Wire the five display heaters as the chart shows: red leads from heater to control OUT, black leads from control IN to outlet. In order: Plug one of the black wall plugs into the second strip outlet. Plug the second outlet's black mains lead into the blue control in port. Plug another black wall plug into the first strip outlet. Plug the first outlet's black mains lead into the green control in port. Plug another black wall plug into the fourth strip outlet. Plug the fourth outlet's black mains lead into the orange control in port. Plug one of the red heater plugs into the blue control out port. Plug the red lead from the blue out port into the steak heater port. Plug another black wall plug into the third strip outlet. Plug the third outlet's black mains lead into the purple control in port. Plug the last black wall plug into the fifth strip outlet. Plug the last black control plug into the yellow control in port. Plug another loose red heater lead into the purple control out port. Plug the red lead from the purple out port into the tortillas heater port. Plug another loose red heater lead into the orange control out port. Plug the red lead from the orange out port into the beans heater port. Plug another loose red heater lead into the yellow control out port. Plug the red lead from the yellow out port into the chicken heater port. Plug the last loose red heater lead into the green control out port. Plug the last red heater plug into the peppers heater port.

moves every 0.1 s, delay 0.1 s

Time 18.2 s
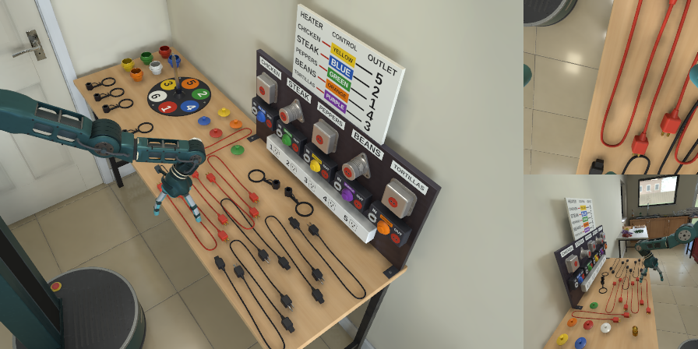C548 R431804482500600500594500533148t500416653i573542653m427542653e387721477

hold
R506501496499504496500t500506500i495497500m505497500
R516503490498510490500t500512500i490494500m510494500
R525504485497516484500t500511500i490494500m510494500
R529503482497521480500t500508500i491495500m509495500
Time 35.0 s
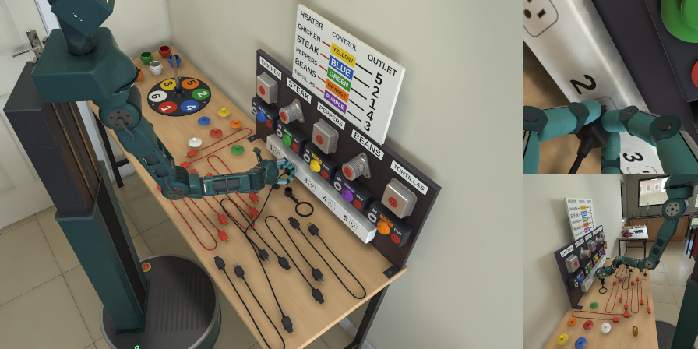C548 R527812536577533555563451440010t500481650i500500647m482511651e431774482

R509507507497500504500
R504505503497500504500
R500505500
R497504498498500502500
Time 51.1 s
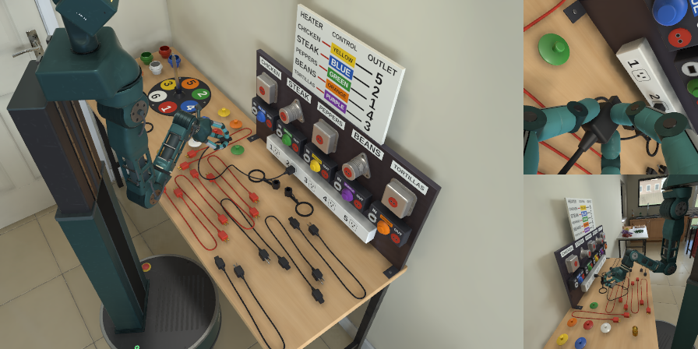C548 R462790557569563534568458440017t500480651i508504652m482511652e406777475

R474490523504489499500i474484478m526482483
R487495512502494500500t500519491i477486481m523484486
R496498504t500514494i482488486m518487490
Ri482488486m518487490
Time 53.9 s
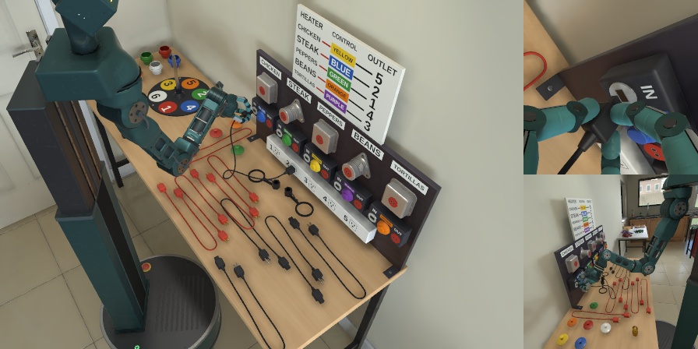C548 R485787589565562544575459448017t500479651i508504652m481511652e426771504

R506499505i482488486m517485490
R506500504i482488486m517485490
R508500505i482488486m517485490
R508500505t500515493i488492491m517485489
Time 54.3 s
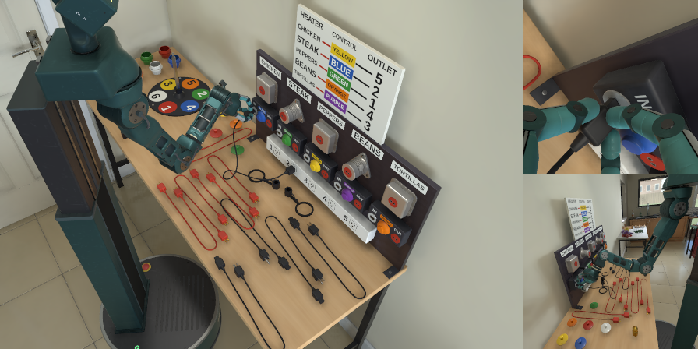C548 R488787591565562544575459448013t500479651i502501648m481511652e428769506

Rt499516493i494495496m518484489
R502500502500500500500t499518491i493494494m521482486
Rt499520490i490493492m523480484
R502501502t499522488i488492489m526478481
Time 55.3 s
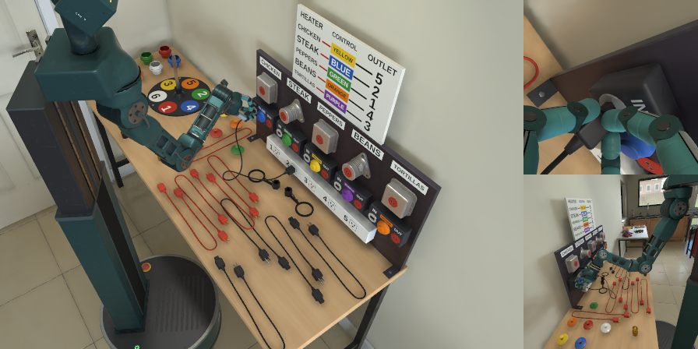C548 R489786591565562544575459448011t500480651i500500648m481511652e429769507

R490500493t499515493i499498499m517481488
R486500489t499516492i500499499m517480487
R485500489t499518491i500499500m518479486
R491500494t499518491i501499500m519479486
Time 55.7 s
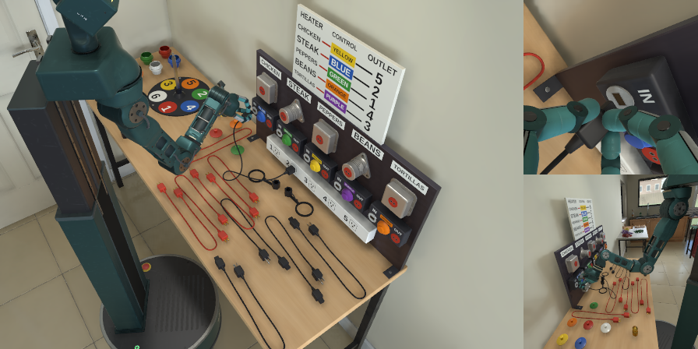C548 R485787589565562544575459448012t500480651i501500648m481511652e426770505

Rt499518491i501500501m519479486
R500500500t499518491i501500501m519479486
Rt499518491i502500501m519479486
Rt499518491i502500501m519479486
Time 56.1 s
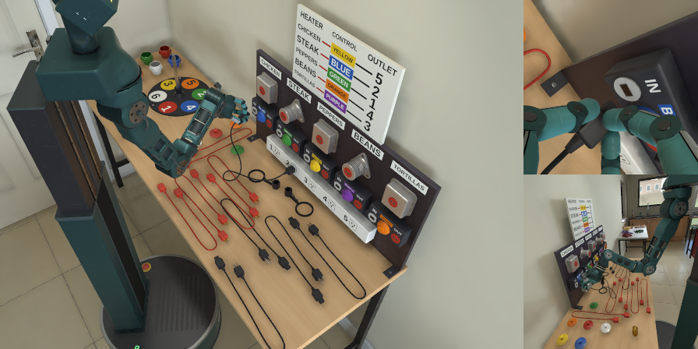C548 R483787587565562544575459448012t500480651i501500648m481511652e425771503

R496503499499499501500t499514494i503501502m514482490
R484513496496494503500t499511495i503501502m512485491
R472526493494488506500t499510496i504501502m511486493
R465537492493483507500t499509496i503501501m510487493
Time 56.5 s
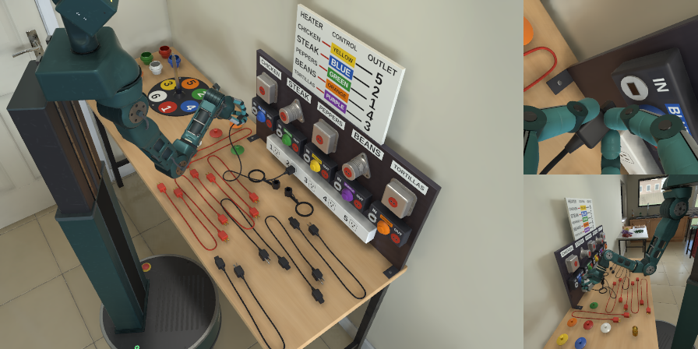C548 R478790586560566546579459454014t500479651i503502650m481511652e423772501

R463544494493479507500t500508497i495497496m509491495
R464549497494476506500t500505498i497499498m506494497
R468549500496477504500t500506497i497498498m507493496
R474542500498481503500t500508496m509491495
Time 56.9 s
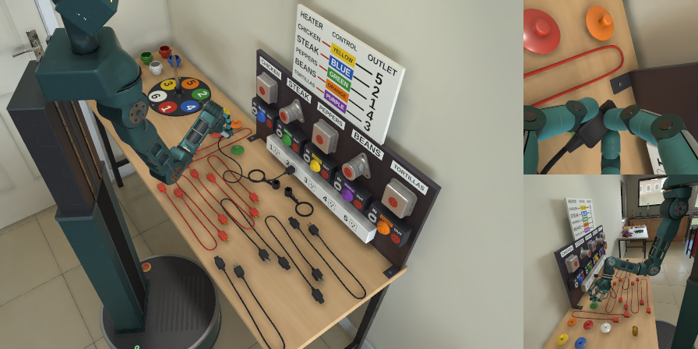C548 R462810584538575554592464485013t500478652i501501648m481511652e420774496

R481532500500485502500t500510496i497499498m510491495
R491525500i499499499m509490495
R498521499500498500500t500508497i501500500m508491496
R500514499m508491496
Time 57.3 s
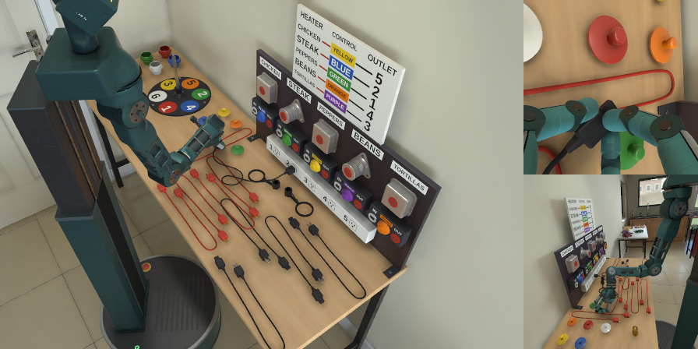C548 R455823585527576560594466502013t500478651i501500648m481511652e419774496

R500508500t500505498m505494497
R500504500t500501500m501499499
Rt500499500m499500500
Rt500498500i501501500
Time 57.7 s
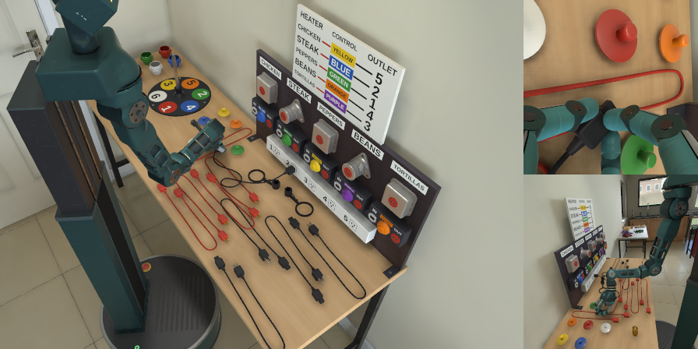C548 R455826585527575560594465502015t500478652i502501648m480511652e419774496

Rt500498500i501501500m499501500
Rt500498500i502501500m498501500
Rt500493500i510506501m494504500
Rt500492500i520512502m493504500
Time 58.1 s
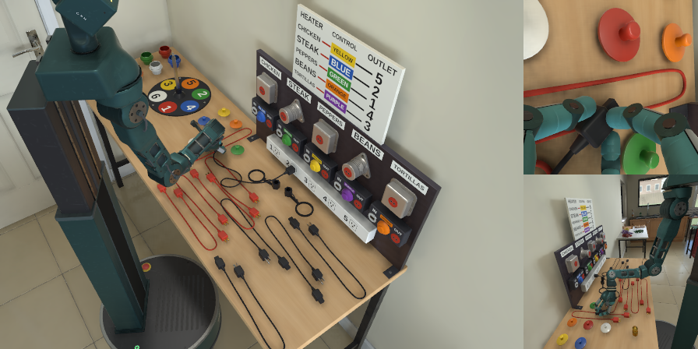C548 R455827584527576560594465502021t500475652i505503648m478513652e419774496

Rt500495500i524514503m495503500
Ri514508503
Rt500499501
R500499500t500501500i499499500m502499499
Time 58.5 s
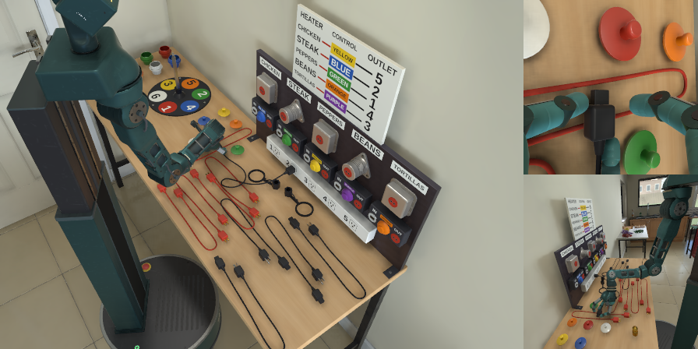C548 R455827584527576560594466502046t500468652i526515651m472516652e419774496

Rt500505499i492496498m508495498
R500498500t500502500i499500500m502499500
R500494500t500504499i497498499m503498499
R500486500t500506498i495497498m505497498
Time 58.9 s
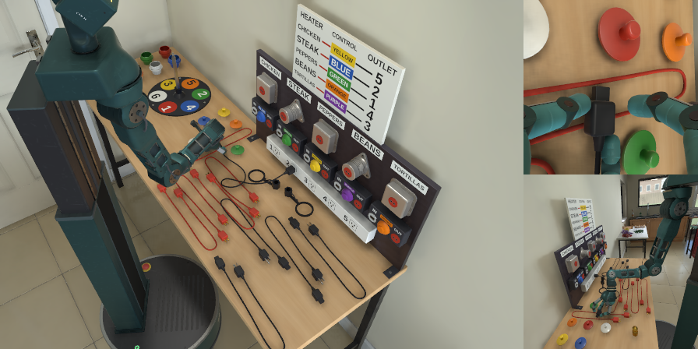C548 R455827584527576560594466502038t500471652i523513651m476514651e419774496

R498479500t500507498i493496498m507496498
R489476499t500497502i504503502m496502502
R484479499t500494502
R489488499
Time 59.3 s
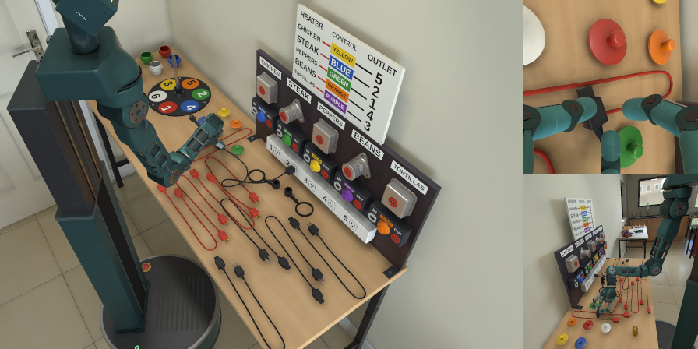C548 R452818584527576560594466502034t500474652i521512651m478513651e418775494

hold
hold
hold
hold
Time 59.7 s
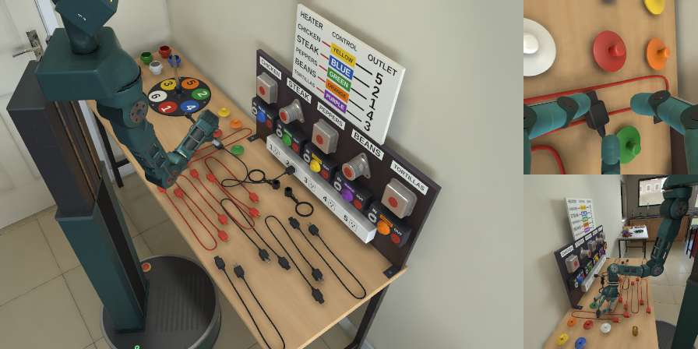C548 R450816584527576560594465502043t500470652i525515652m474515653e417775494

R505486509502502505500i499500500m501499500
R511472519504505512500t500504499i495497498m506497498
R517461526504507518500t500502500i499500500m501499500
R520457529504508523500t500503499i496498499m504498499
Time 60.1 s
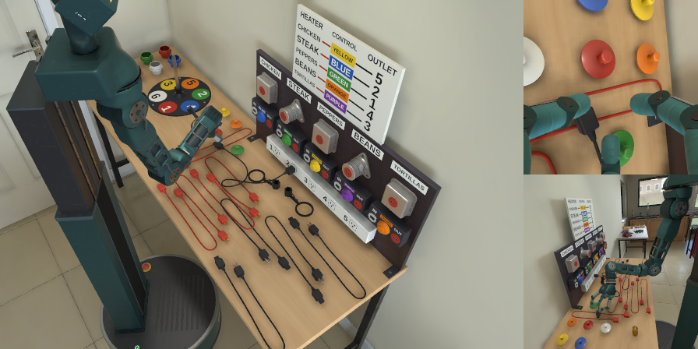C548 R453808589521576561597477496037t500472652i523513652m477513652e424772501

R523454528503509525500t500499501i502501501m498501501
R524456523503509525500
R522467514502508521500
R518481506500508516500
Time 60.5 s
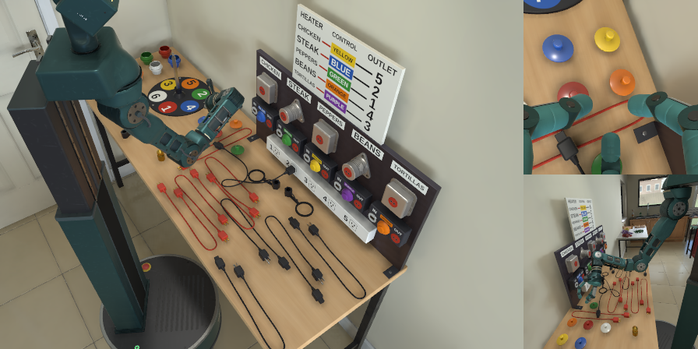C548 R461791599503578563598508484038t500472652i524514652m477514652e436765511

R510492502500505509500
hold
hold
hold
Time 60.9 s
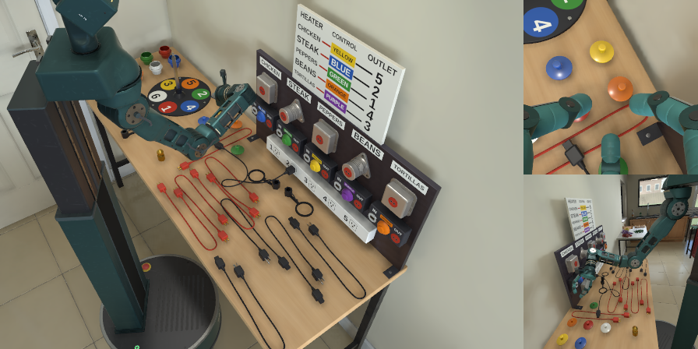C548 R466786601496578563595523477040t500471653i524514652m476514653e441761514

hold
hold
R500504500e500504500
R500510500e500511500
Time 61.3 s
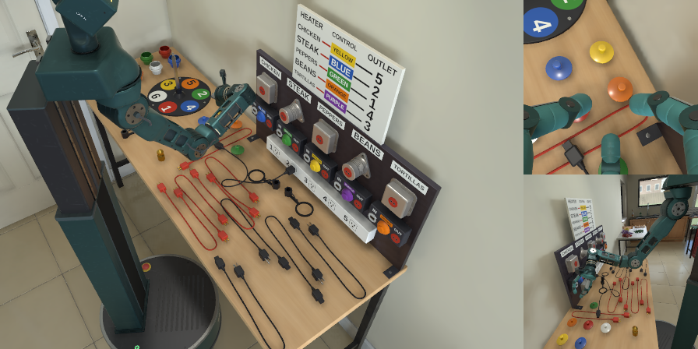C548 R466787601496578563595523477040t500471653i524514652m476514653e441762514

R500518500e500518500
R500523500e499522500
R500528500e499523499
R500525500e499522499
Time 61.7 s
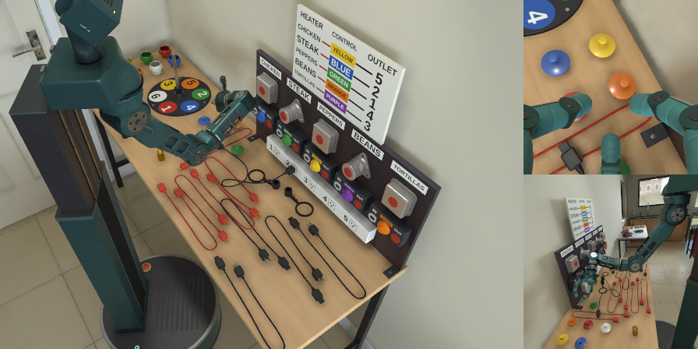C548 R466797601496578563595523478040t500471653i524514652m476514653e441770514

R500521500e500521500
R500520500e500521500
R500520500e500521500
R500521500e500521500
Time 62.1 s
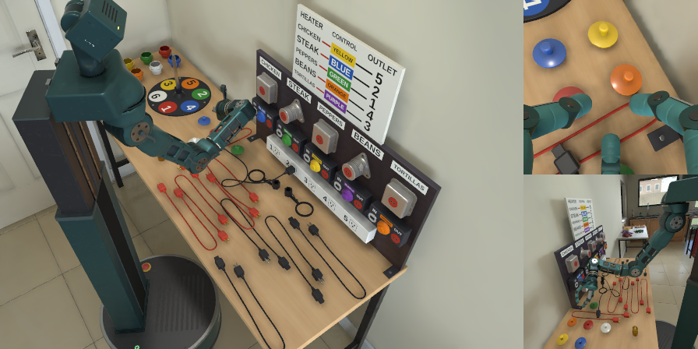C548 R466806601496578563595523477040t500471653i524514652m476514653e441779514

R500520500e500521500
R500520500e500521500
R500519500e500521500
R500515500e501520501
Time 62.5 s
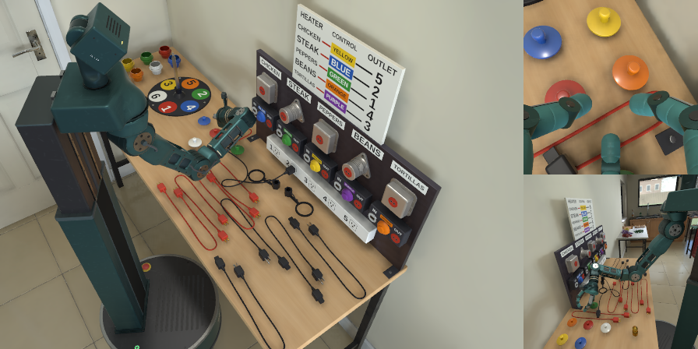C548 R466815601496578563595523477040t500471653i524514652m476514653e441788514

R500508500e501513501
hold
hold
hold
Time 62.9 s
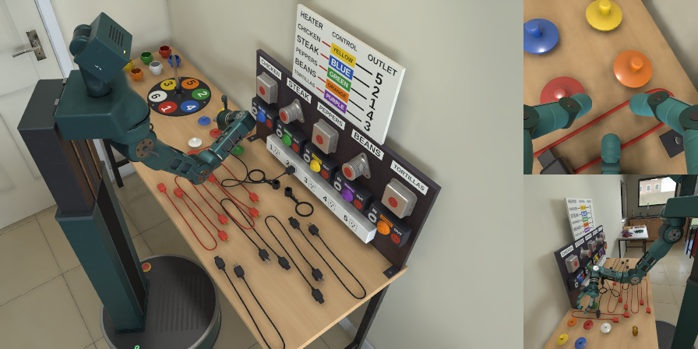C548 R466817601496578563595523477040t500471653i524514652m476514653e441792514

hold
R489496491503500506500
R478491483505500514500
R479493479502501521500
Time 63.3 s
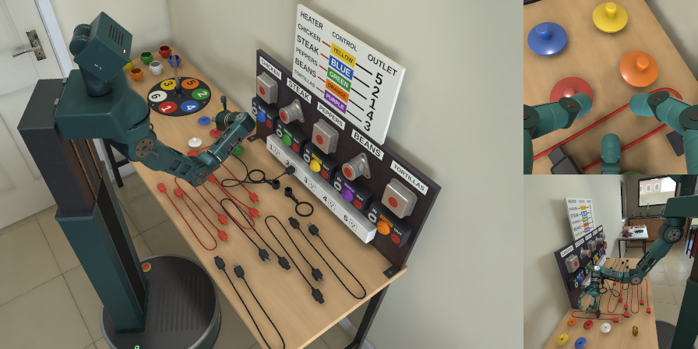C548 R462815599491576565593529478040t500472653i524514652m476514653e440793513

R484498480499502527500
R485502482496502530500
R484504484494501530500
R493505482492501528500
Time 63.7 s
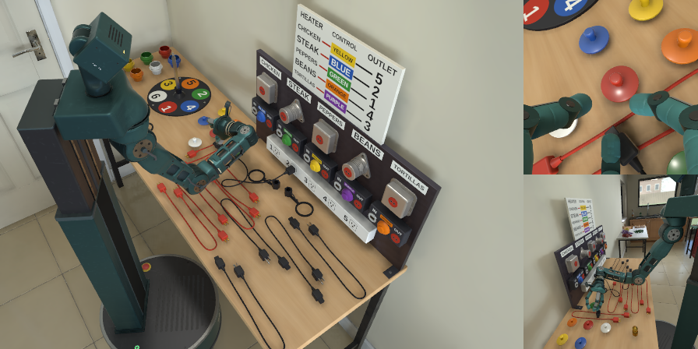C548 R454814591464569563574562474040t500471653i524514652m476514653e439796506

R504508480490501526500
R511511481489500521500
R512512484490500515500
R508508490494500507500
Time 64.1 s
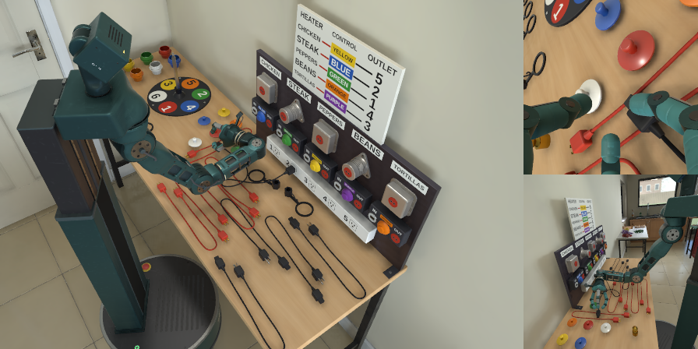C548 R456818582441560554547580462040t500471653i524514652m476514653e445794505

R502504496498500502500
R500501500
hold
R500500502
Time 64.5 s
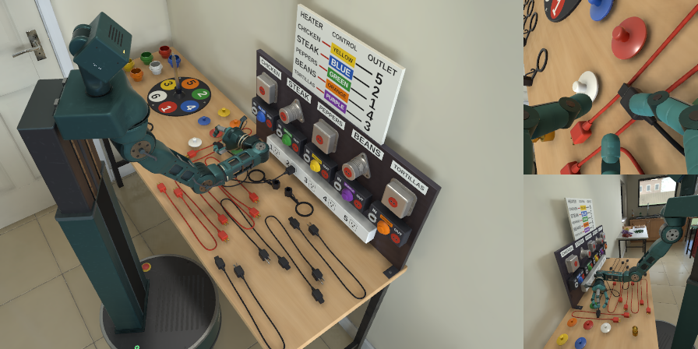C548 R456819581440560552545580460040t500471653i524514652m476514653e446793505

R498505508
R497511514500501499500
R497517511
R499521504
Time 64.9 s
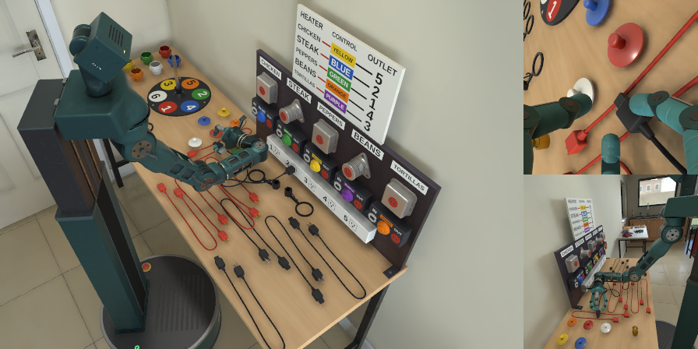C548 R455822584440560553546580460040t500471653i524514652m476514653e446793507

R500517500
R501510499500500500500
R501505500
hold
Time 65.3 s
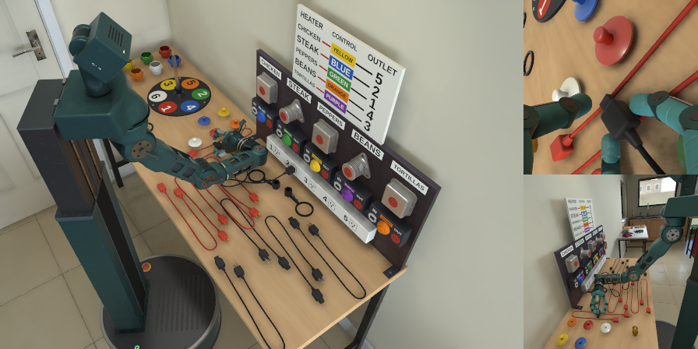C548 R455828585440560553546580461039t500471653i524514652m476514652e447791508

Rt500506500i496498500m504498500
R501504500
Rt500506500i496497500
Rt500506500i496497500m504498501
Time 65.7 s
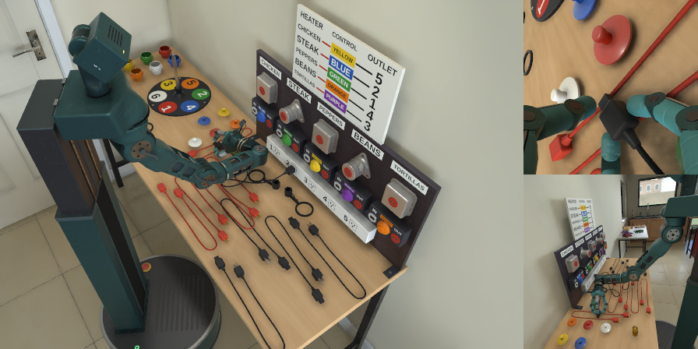C548 R455828585440561553546580460032t500477653i522512653m479512652e447791508

Rt500506500i495497500
Rt500506500i500500499m499500500
Rt500506499i500500499
Rt500506499
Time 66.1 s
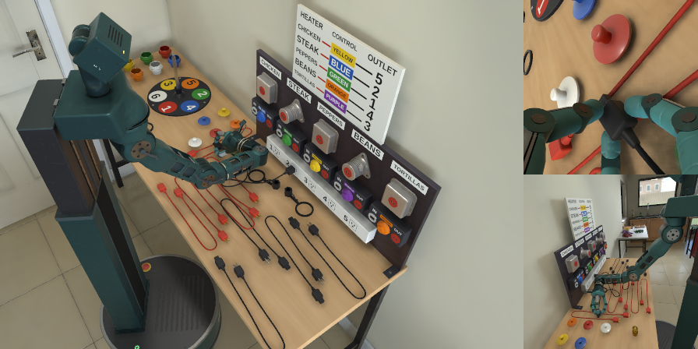C548 R455828585440561553546580460024t500485653i521512653m480512652e447791508

Rt500505500
Rt500504500
Rt500503498i494496497m505497498
Rt500512493i483490492m516491493
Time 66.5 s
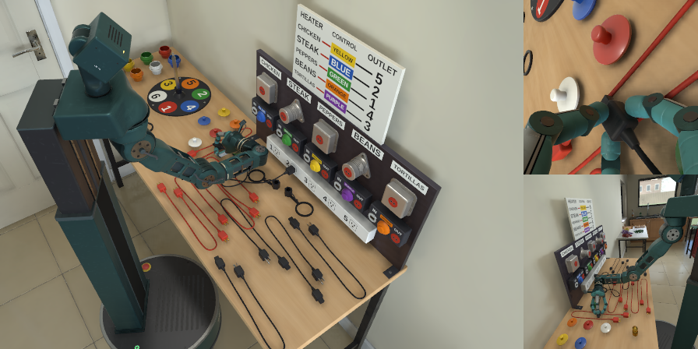C548 R455828585440561553546580460022t500489653i521512652m480512652e447791508

Rt500518488i474485485m525486486
Rt500518489i474485484m526485484
R500500500
R500495500
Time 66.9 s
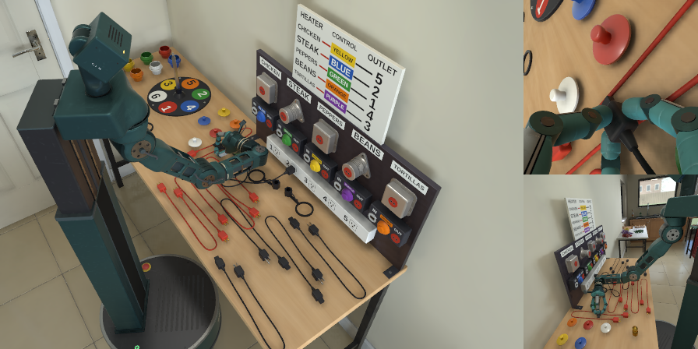C548 R455828585440561553546580460016t500493650i518510651m482511651e447791508

R500489500
R500483500
R500485500
R500492500
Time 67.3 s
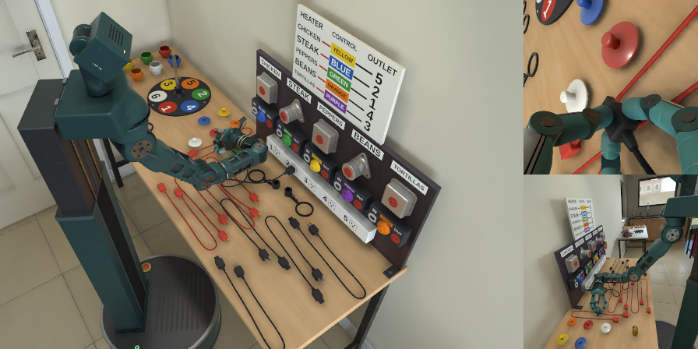C548 R455823585441561553546579460016t500493650i518510651m482511651e446792507

hold
hold
R495492514505503497500t500517490i473485484m526485484
R491483529511507493500t500517489i473484482m527484483
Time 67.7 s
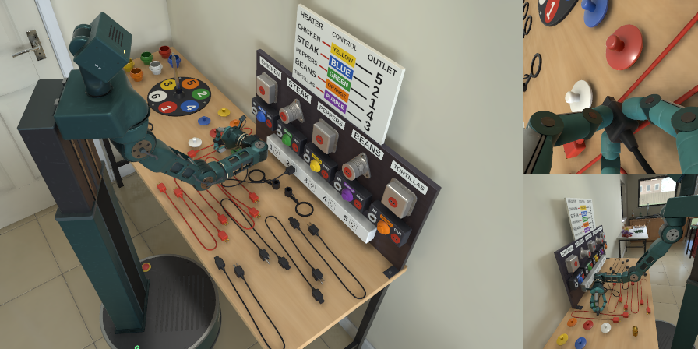C548 R455822585441560554546580460016t500493650i518510651m482511651e446792507

R488476540515511490500
R488472545516515490500
R491469545515519494500
R495469543514522498500
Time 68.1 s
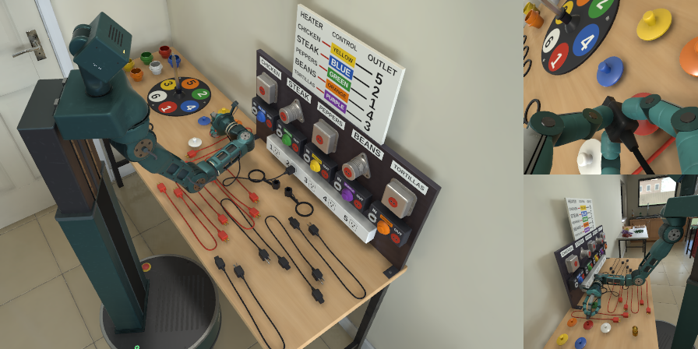C548 R451811604460554574550581468016t500493650i518510651m482511651e438796508

R498470539512524503500
R500472534511524506500
R501475529509523508500
R502477525507523509500
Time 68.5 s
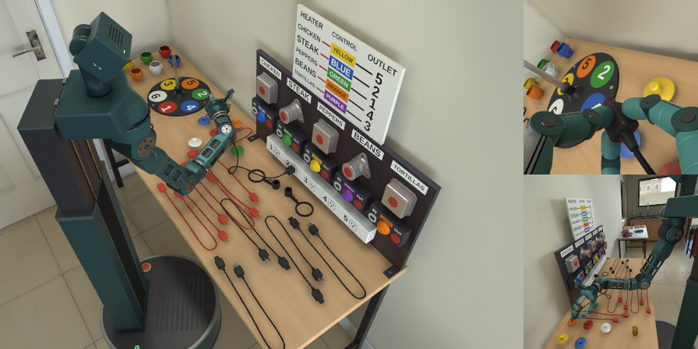C548 R451797621489538592532589467016t500493650i518510651m482511651e427800508

R503480520506523509500
R503481516506523509500
R503483510504523509500
R503485506503523508500
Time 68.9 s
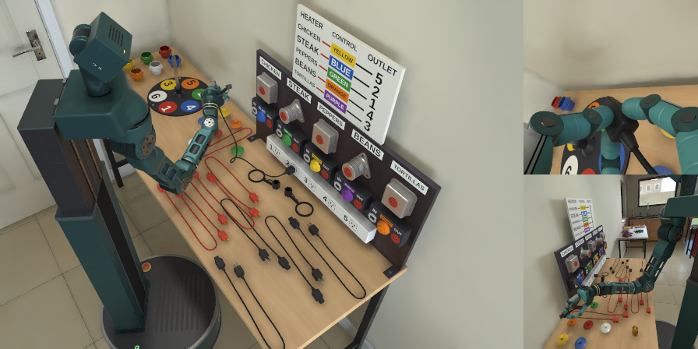C548 R453790628513531594512594467016t500493650i518510651m482511651e422800509

R504486500503523507500
R504488494502524508500
R507489486501525508500
R511490480500526509500
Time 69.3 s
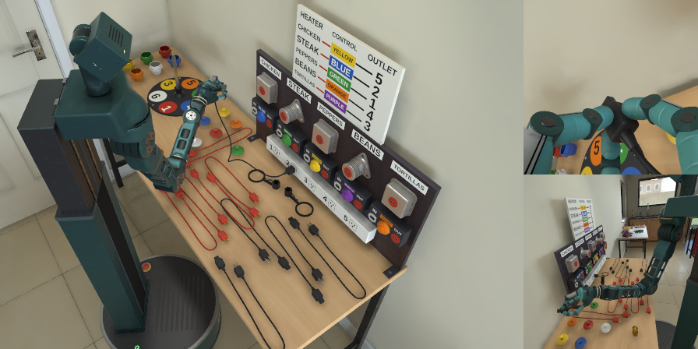C548 R456784626544532584487595471016t500494650i518510651m482511651e415801511

R517494472498527511500
R523496465497527511500
R530501458497524510500
R535504454497520507500
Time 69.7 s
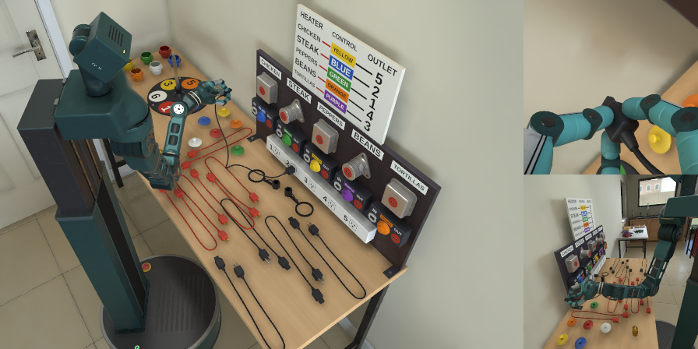C548 R464782614564542565465591476016t500494650i518510651m482511651e412800512

R537508451497513501500
R535510451497507496500
R527510457497503494500
R518507468498500494500i472484482
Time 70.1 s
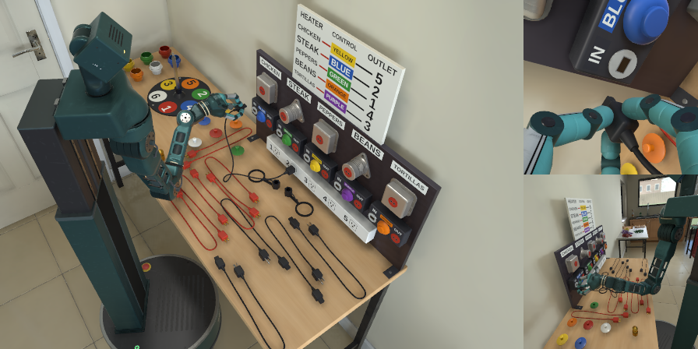C548 R480786591573544552462590478016t500494650i518510651m482511651e414804500

R509504483
R503501495499500499500
hold
R500500501
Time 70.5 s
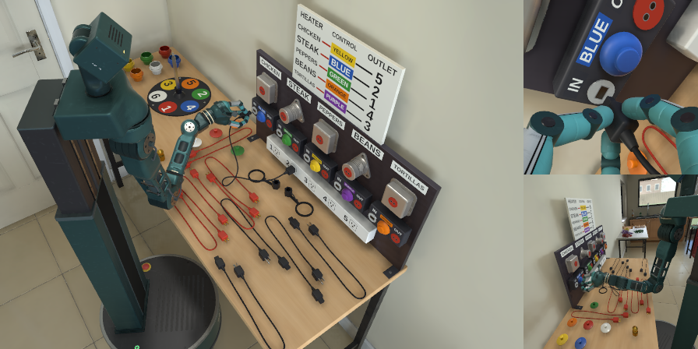C548 R483787587574542552465591477016t500494650i518510651m482511651e413805496

hold
hold
R503499502500501500500
R507499504
R508499505
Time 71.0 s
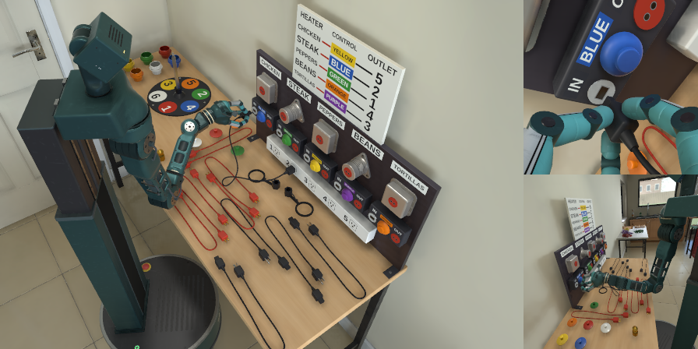C548 R483787587575542551465591477016t500494650i518510651m482511651e414805496

R507500504
R506500504
R506500504
R507500505
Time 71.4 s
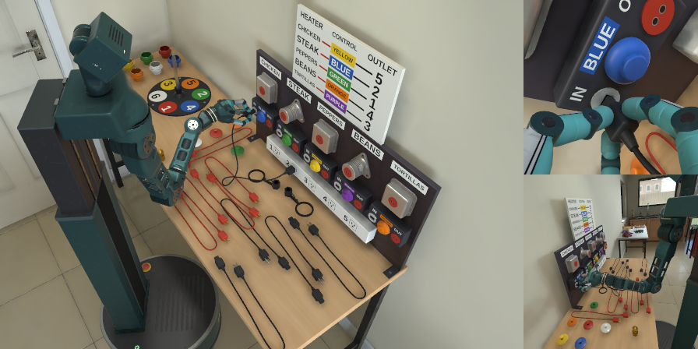C548 R486787589575542551465591477016t500494650i518510651m482511651e415805499

R508500505t500515490m528484482
R507500504
hold
hold
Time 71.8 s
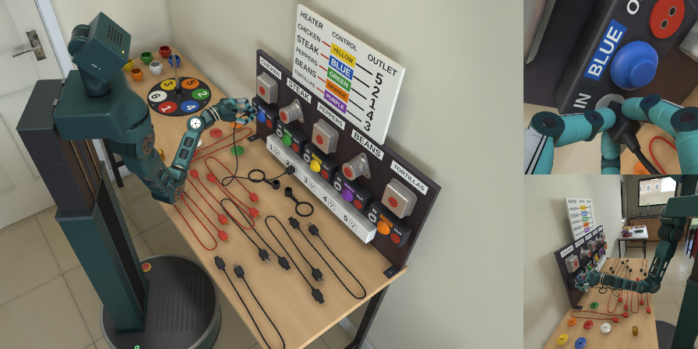C548 R488787591575542551465591477014t500496648i518510651m482511651e416804501

R502501501t500510494i478488487m522488487
R500501501t500503498i492496497m508496497
Rt500499500i501500500m499500500
Rt500499500
Rt500498500i501501500m499501500
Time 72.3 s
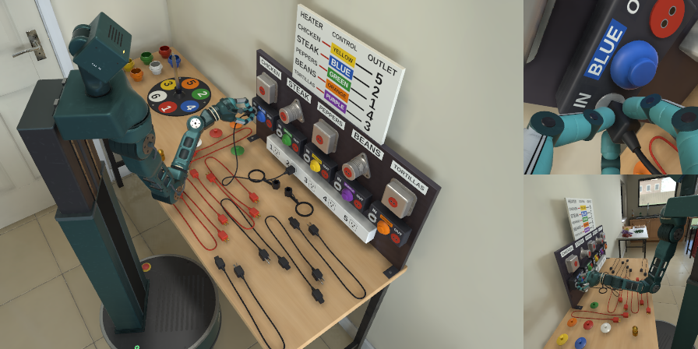C548 R488787591575542551465591477018t500494649i519511652m480512652e416804501

Rt500498500i501501500m499501500
Rt500491501i504503500m495503500
Rt500483502i507504500m493504500
Rt500485503i505503500m495503500
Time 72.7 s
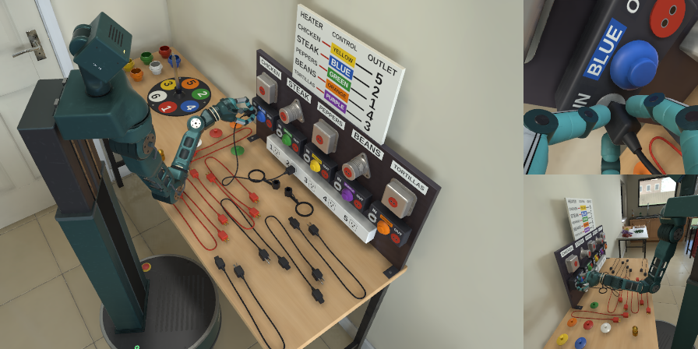C548 R488787591575542551465591477031t500484650i524514652m475514652e416804501

Rt500490502i502501500m499501500
Ri498499501m502499501
Rt500498501i497498501m503498501
Rm503498500
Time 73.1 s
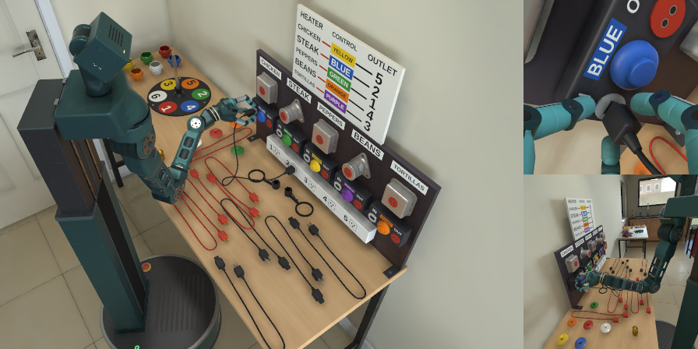C548 R488787591575542551465591477038t500475652i525514653m475514653e416804501

R499500499t500498501m502499500
R494501495500499499500
R489503491501499498500
R485504489501499498500
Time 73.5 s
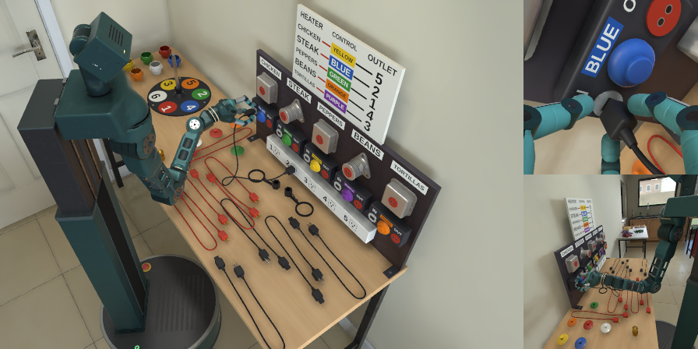C548 R486788589575541552466591477037t500473653i523513653m477513653e415805498

R486504490501498498500t500501500i499499500
R492502494t500504499i494497498m505497498
R498501499t500502500i499499500m502499500
hold
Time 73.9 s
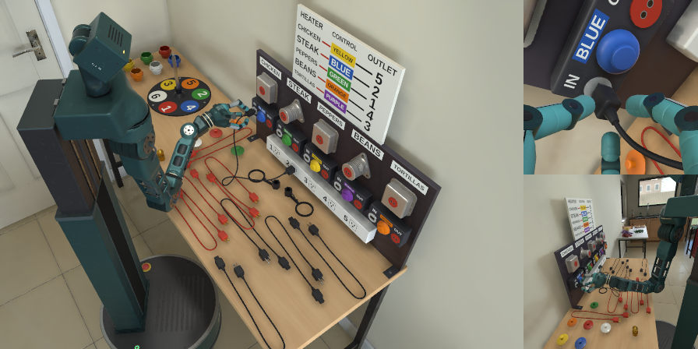C548 R482789586575539554468592477031t500476652i520512652m479512652e413806493

hold
R501500500t500503500i497499500m502499500
Rt500508500i495497500m507496500
Rm509495500
